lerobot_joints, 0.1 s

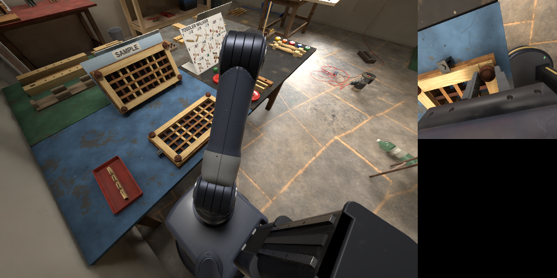R joints 60 45 74 0 61 -152, 315 -447 71, 0 1 -100, -100 -3 0, 33. Torso joints 410. Base. Head -46 56. Camera -10 100 664, 39 -41 -83, -72 -69 0
{"j1.pos": 60.3, "j2.pos": 44.9, "j3.pos": 74.0, "j4.pos": 0.2, "j5.pos": 61.3, "j6.pos": -152.0, "grip.pos": 30, "t1.pos": 409.6, "forward.pos": 0.0, "left.pos": 0.0, "turn_left.pos": 0.0, "pan.pos": -46.4, "tilt.pos": 55.6}

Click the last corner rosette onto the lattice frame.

{"j1.pos": 60.4, "j2.pos": 45.4, "j3.pos": 74.2, "j4.pos": 0.2, "j5.pos": 60.7, "j6.pos": -152.0, "grip.pos": 18, "t1.pos": 409.6, "forward.pos": 0.0, "left.pos": 0.0, "turn_left.pos": 0.0, "pan.pos": -46.4, "tilt.pos": 55.6}
